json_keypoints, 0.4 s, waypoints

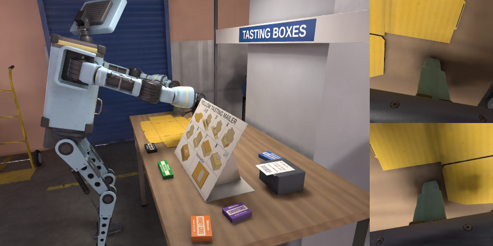R 599 -276 817, 0 -10 -99, 0 99 -10, 0. L 600 231 817, 1 10 -99, 0 99 10, 0. Base. Camera 147 -1505 1326, 28 91 -31, 95 -30 -4
{"right": {"points": [599.3, -264.4, 936.4, 598.7, -286.3, 818.0, 598.8, -266.4, 816.0]}, "left": {"points": [598.6, 219.3, 936.3, 599.6, 241.3, 817.9, 599.7, 221.4, 815.9]}, "base": [0.0, 0.0, 0.000]}

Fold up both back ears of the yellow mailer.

{"right": {"points": [599.5, -264.4, 928.2, 599.0, -286.6, 809.8, 599.1, -266.4, 807.8]}, "left": {"points": [598.9, 217.7, 928.9, 600.1, 239.7, 810.6, 600.1, 219.8, 808.5]}, "base": [0.1, 0.0, 0.000]}
